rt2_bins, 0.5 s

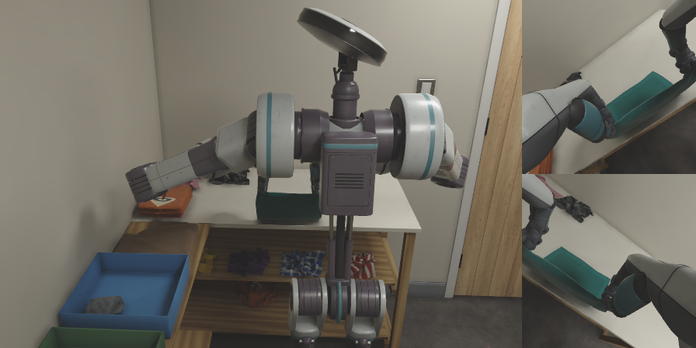R 535 24 955, -13 0 -99, 99 6 -13, 0, tips 23 46 154, 30 62 155, 8 60 154. L 532 242 952, -14 0 -99, -99 7 14, 0, tips 20 -45 154, 27 -66 155, 6 -64 155. Base. Camera -1253 176 1815, 91 4 -41, 4 -100 0

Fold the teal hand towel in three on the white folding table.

0 119 128 126 128 105 128 255 128 128 128 128 128 128 128 128 128 119 129 127 128 104 128 255 128 128 128 128 128 128 128 128 128 128 128 128
